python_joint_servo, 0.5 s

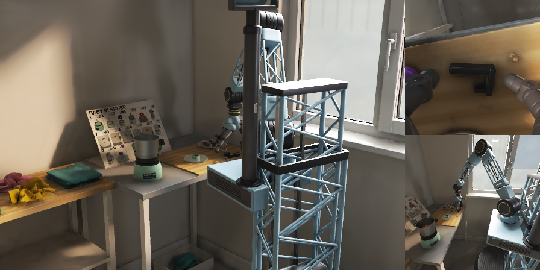R joints 33 32 16 113 -14 37 -98, 620 -204 60, -1 0 -100, -1 100 0, 87, tips 0 -57 176, 30 125 157, 0 54 178, -30 125 157. Torso joints 441. Base. Camera -1301 1128 776, 83 -49 -27, -51 -86 0
arm.servo_j([0.570, 0.559, 0.276, 1.980, -0.253, 0.640, -1.707])
arm.gripper.move(0.087)
arm.move_thumb(0.000, -0.057, 0.176)
arm.move_index(0.030, 0.125, 0.157)
arm.move_middle(0.000, 0.054, 0.178)
arm.move_ring(-0.030, 0.125, 0.157)
torso.move(0.441)
base.move(0.000, 0.000, 0.000)

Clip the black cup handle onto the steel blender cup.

arm.servo_j([0.559, 0.595, 0.261, 1.988, -0.270, 0.594, -1.692])
arm.gripper.move(0.088)
arm.move_index(0.030, 0.125, 0.156)
arm.move_ring(-0.030, 0.125, 0.156)
